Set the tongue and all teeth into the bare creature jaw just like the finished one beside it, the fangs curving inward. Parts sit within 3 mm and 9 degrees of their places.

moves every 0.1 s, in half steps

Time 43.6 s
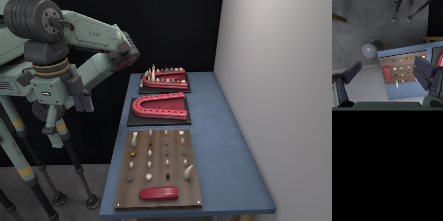C536 R440586352500600500514500599120e459568429

R500500500500500500460
R512510498500498500460
R528524496500498500460
R554542493500494500500
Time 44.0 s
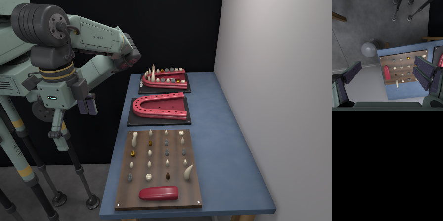C536 R444589351500600500513500599120e460569429

R580554490500492500500
R597560486500490500500
R605562484500490500460
R607562484500490498460
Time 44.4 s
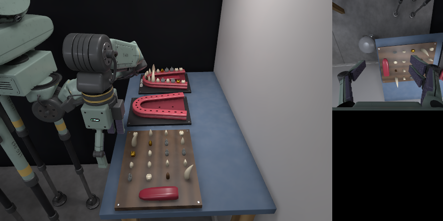C536 R464601349499600501506499600101e465577430

R609562483500488498460
R599562485500490498460
R589564488500490498467
R569562490
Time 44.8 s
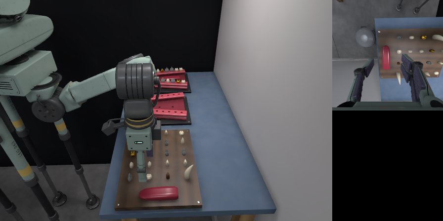C536 R484614346499600501498499600064e469585428

R545556493497496496500
R523546495
R510532498500498498500
R502518500
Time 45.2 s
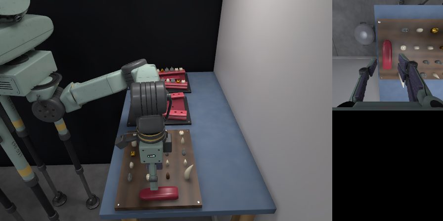C536 R488623345500600500497500600054e470590429

hold
hold
hold
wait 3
R500524498
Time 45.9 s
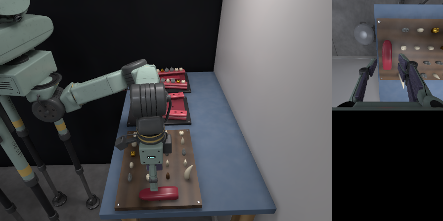C536 R488623345500600500497500600054e470591429

R501550496498500500500e504516511
R502564498e501506516
R500560500e499502516
R498552500e502508510
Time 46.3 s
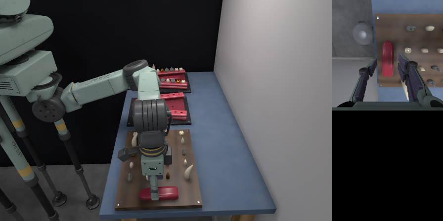C536 R488634344500600500497500600054e471592431

R500544500
R502530500
R500516500500500500460
R498506500500500500460
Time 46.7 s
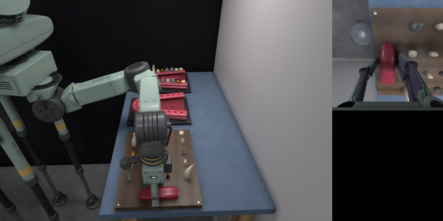C536 R488641344500600500497500600054e472595432

R500502500500500500460
R500500500500500500460
R500500500500500500460
R500500500500500500490
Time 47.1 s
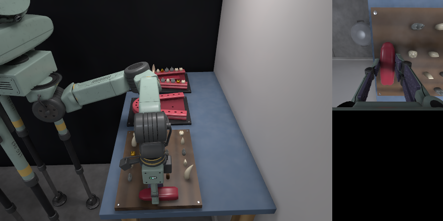C536 R488642345500600500497500600036e472595432

R500500500500500500490
R500500500500500500490
R500498500
R500488500
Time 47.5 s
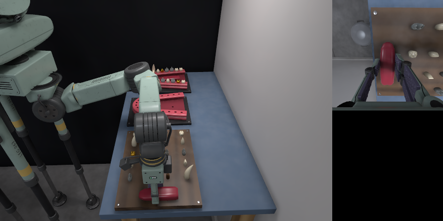C536 R488641345500600500497500600036e472595432

R501474504
R500454520
R501438545
R502430577
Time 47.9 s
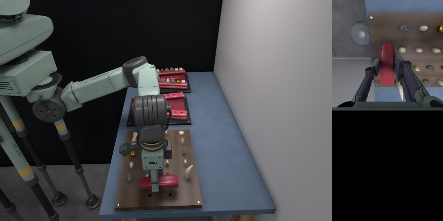C536 R488631350500600499497501600036e470591436

R503434604
R505446622
R504464626
R504482628
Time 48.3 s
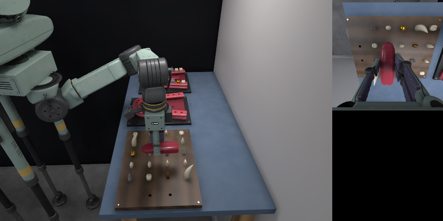C536 R489621375501600499497501600036e464588455

R505494630e444490606
R505500632e436488603
R503500632e436502597
R504500628e434504587
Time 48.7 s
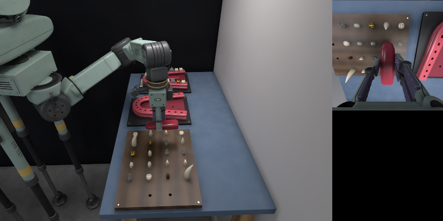C536 R490621402500600499497501600036e453588477

R505502630e423492581
R504500628e425500573
R505502630e426508566
R505512630e420500559
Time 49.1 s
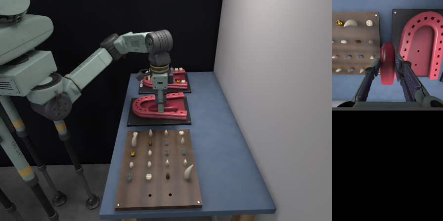C536 R491622428500600499497501600036e437588493

R504524628e420504556
R503532614
R503536593e448514533
R502530569e455494520
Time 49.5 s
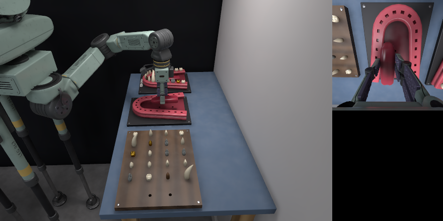C536 R492628451500600499497501600036e423591503

R501520545e468490511
R500508520
hold
R500500500
hold
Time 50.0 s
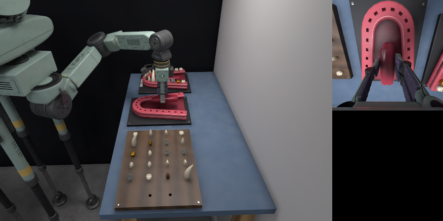C536 R492630455500600500497500600036e419590504

hold
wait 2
R502514500500498500500
R504530501502498498500
R504536501
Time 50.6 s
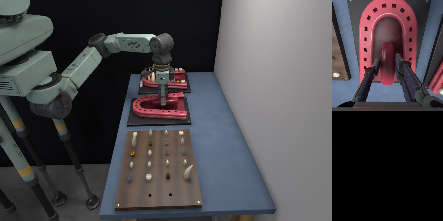C536 R492634455501600500496500600036e419591504

R500528502
R500522500
R500516500
R500510500
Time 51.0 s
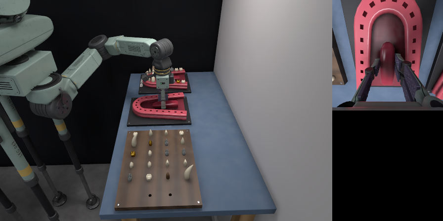C536 R492638455501600500496500600036e419593505

hold
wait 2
R500502500
R500506500
R500508500
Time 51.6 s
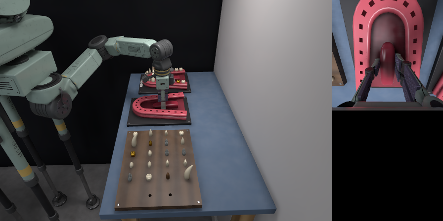C536 R492639455501600500496500600036e419594506

R500506500500500500512
hold
R500502500
hold
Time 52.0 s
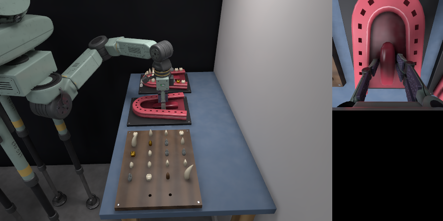C536 R492640455501600500496500600048e419594506

R500498500
R500484500
R500468500
R500458500
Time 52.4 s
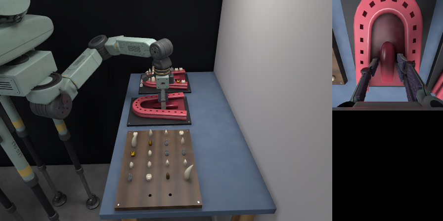C536 R492637455501600500496500600048e419593505

R500460498500498500482
R502474489500490500500
R502492479500480500500
R503500465500464500500
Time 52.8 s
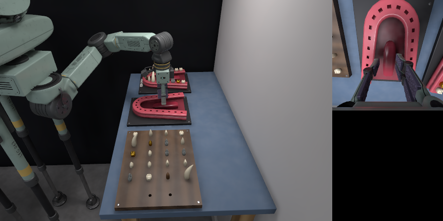C536 R493631453501600500489500599038e420589504

R502502453498452500500
R505500444498444500500
R504500442500442500500e523464473
R504500440500440500500e529476473
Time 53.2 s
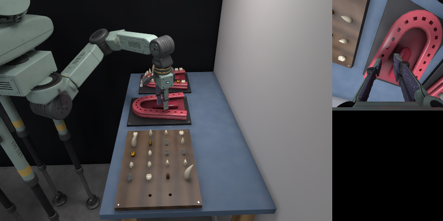C536 R493632442501600500453500588030e424584499

R504500440498440500500e536496478
R504500440498440500500e538500476
R504500440500440500500e542506475
R504500440500440500500e539500473
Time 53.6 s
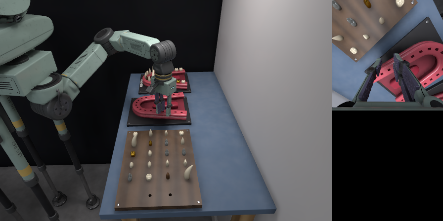C536 R494632429500600501421500561030e432583494

R504500442498440500500e539504473
R504500442498440500500e539504471
R504500440500440500500e537500470
R505500446500446500500e537506472
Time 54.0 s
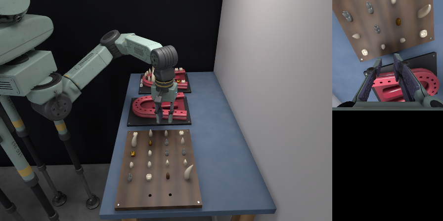C536 R495632417500600500403500522030e440583488

R503500456500456500500e530510477
R502508471498468500500
R500512480500478500500
R500510490
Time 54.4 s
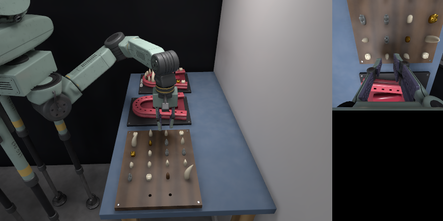C536 R495633410499600500400499497030e445584484

R501504496500498498500
hold
hold
hold
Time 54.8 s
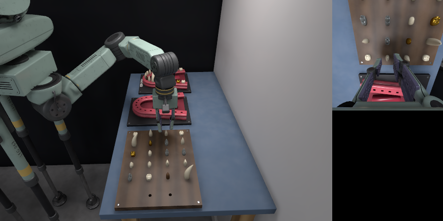C536 R495633410500600500400500496030e445584484

R500516500
R502532502
R502540502
R502534502
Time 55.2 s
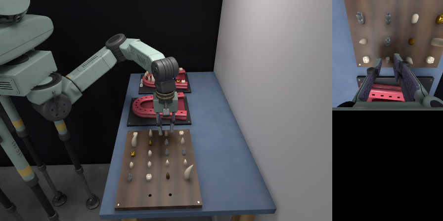C536 R496639410500600500400500496030e445586484

R500522500
R500514500500500500470
hold
hold
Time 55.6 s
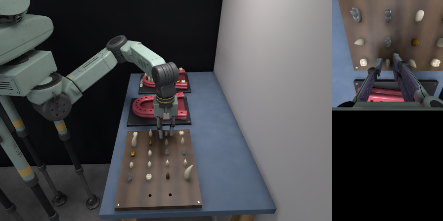C536 R496642410500600500400500496023e446588485

R500500500
hold
hold
hold
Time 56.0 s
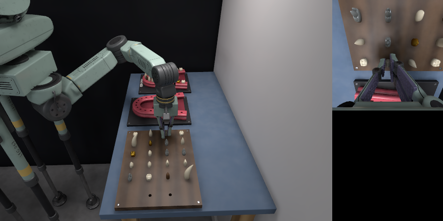C536 R496642410500600500400500497010e446588485

hold
R500498500
R500484500
R498466502
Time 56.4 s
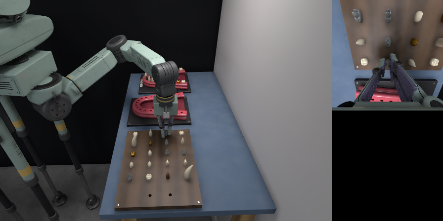C536 R496640410500600500400500497010e446587485

R491442516500504500500
R480426533500510500500
R465432556500518500500
R452452573500524502500
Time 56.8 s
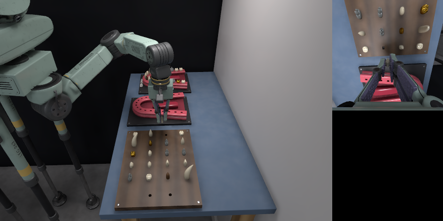C536 R491627418501600500400501506010e439583488

R445476587500528502500
R442492592500530502500
R440500596500532502500
R440502594500532502500e403512553
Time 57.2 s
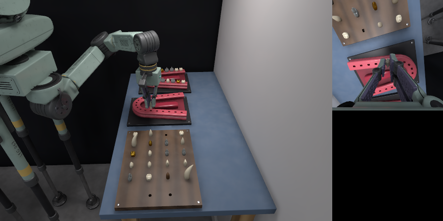C536 R479625437501600499404501527010e424589501

R440502594502532502500e393502545
R440500592502530502500e388492533
R448502582500526502500e404506528
R455500571500522502500e418502517
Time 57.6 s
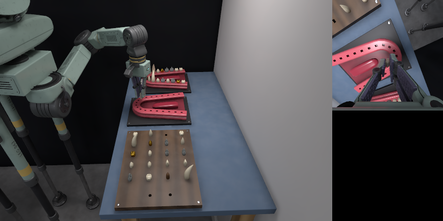C536 R468625455500600500411501545010e402589509

R467502550500516502500e438498509
R478500533500510502500e457490501
R491500514500506500500e481492498
hold
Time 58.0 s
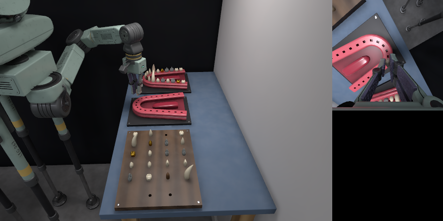C536 R464625461500600500414500552010e392588510

R500500500502500500500
hold
hold
hold
hold
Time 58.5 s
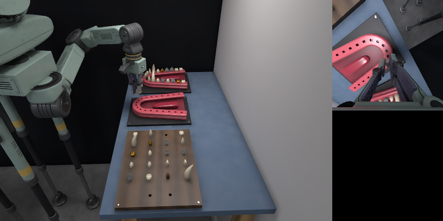C536 R464625461500600500414500551010e392588510

R500514502500500498500
R500528502
R500532502
R500528500
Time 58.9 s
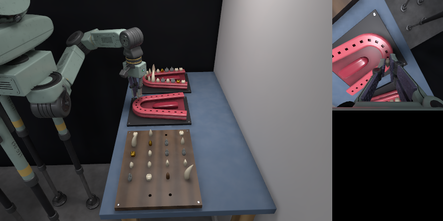C536 R464630461501600500414500551010e392590511

R500522500
R500518500
R500510500
hold
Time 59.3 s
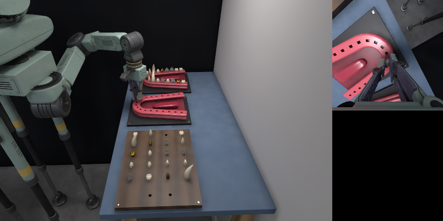C536 R464633461501600500414500551010e392592512

hold
hold
R500506502
R500512502
R500512500
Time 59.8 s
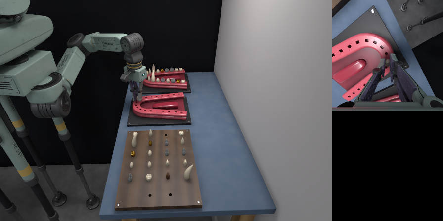C536 R464634461501600500414500551010e392593512

R500508500500500500520
hold
hold
hold
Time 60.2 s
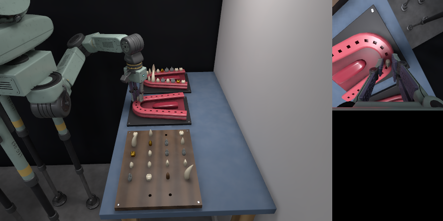C536 R464635461501600500414500551025e392594512

hold
hold
R500498500
R500484500
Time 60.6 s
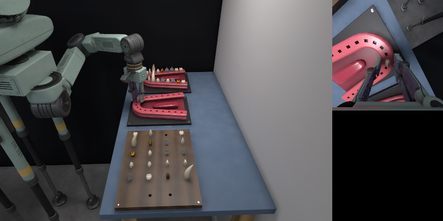C536 R464635461501600500414500551030e392594512

R500470500
R500460500
R501462496
R506474480500496500500
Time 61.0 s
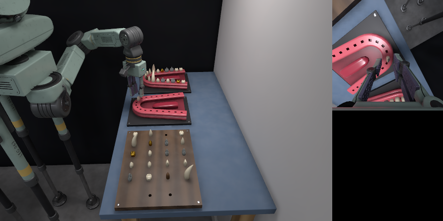C536 R464627460501600500414501551030e392590511

R514490460500492500500
R527500431500486500500
R537502404500482500500
R543500391500480500500e603474464
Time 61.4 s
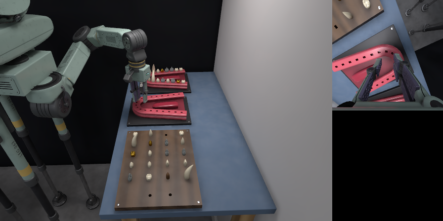C536 R470627445500600501409500542030e403584507

R543500385498480500500e609480457
R545500380498478500500e618494451
R545500382500478498500e612492440
R545500382500478498500e615506433
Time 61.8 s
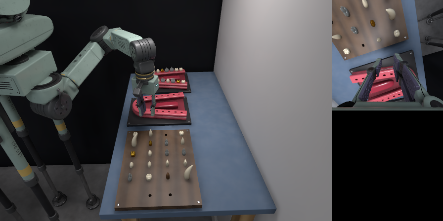C536 R479627421500600501404500528030e427581496

R545500382498478498500e607504425
R545500382498478500500e593494417
R546500380498478500500e593506409
R545500380500478498500e586510404
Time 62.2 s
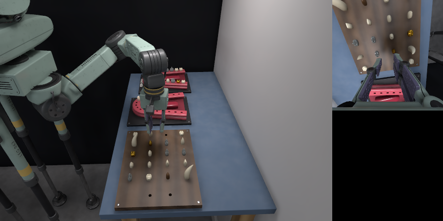C536 R488627396499600500401499512030e448581479

R543504385498478498500e569502402
R540516396500480498500
R533530415500484498500
R526534439498488498500
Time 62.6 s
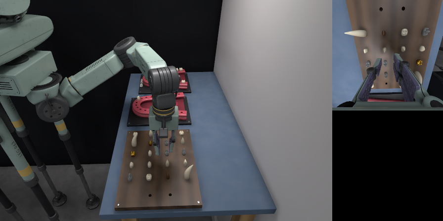C536 R495631376499600501400499499030e460581459

R519526461498492498500
R508514482
R503506495
hold
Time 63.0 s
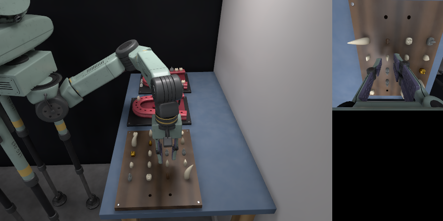C536 R497633372500600500400500496030e462583455

hold
R500500500
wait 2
R500516500
R500532498
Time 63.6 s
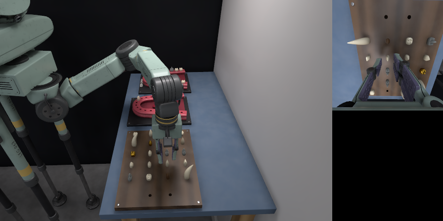C536 R497634372500600500400500496030e462583455

R500540500
R500532500
R500524500
R500514500500500500470
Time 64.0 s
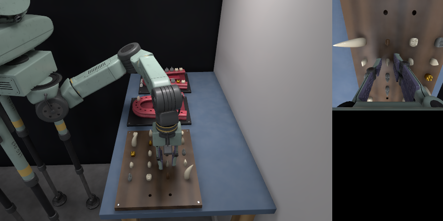C536 R497641372500600500400500496030e463586456

R500506500
hold
hold
hold
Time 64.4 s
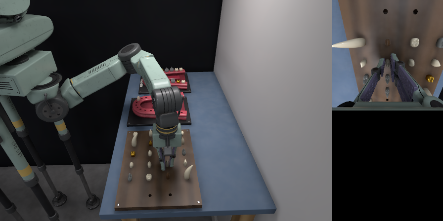C536 R497642372500600500400500496011e463587456

R500500500
hold
hold
R500498500
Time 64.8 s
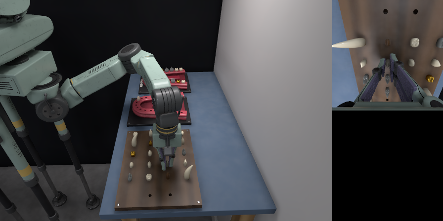C536 R497642372500600500400500496010e463587456

R500484500
R498464502
R493436518500502500500
R483420538
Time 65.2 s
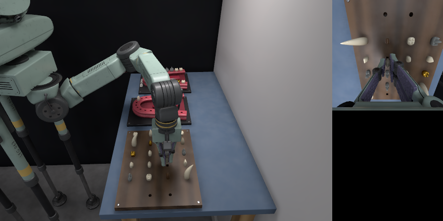C536 R496635373500600500400500497010e462584457

R473424567500504500500
R462446590500506500500
R457472605500508502500
R455492609500508502500
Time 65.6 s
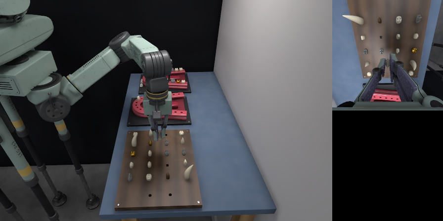C536 R489623390501600499400501501010e452580471

R454502614502508502500
R451502617502506502500
R452502612500506502500
R454502612500508502500
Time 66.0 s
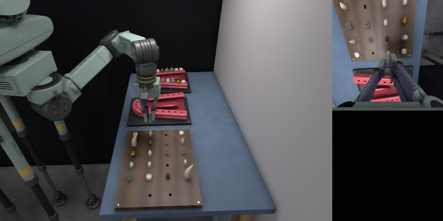C536 R480623413501600499400501506010e437584491

R454502612502508502500
R453502616502508502500e391510566
R452502614500508502500e383504557
R453500610500508502500e378494544
